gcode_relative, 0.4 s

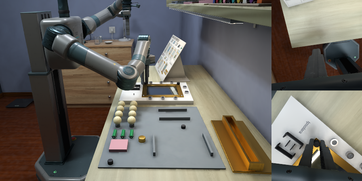R 530 -48 45, 0 0 -100, 86 50 0, 18. L 402 340 301, 0 0 -100, 0 -100 0, 0. Base. Camera 557 -1406 512, -6 93 -36, 100 5 -3

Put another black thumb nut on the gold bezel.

T1 G91 G1 X0.0 Y-0.1 Z-0.3 A-0.1 B0.0 C-7.6 S11.7
T2 G91 G1 X0.0 Y0.0 Z0.0 A0.0 B0.0 C0.0 S0.2
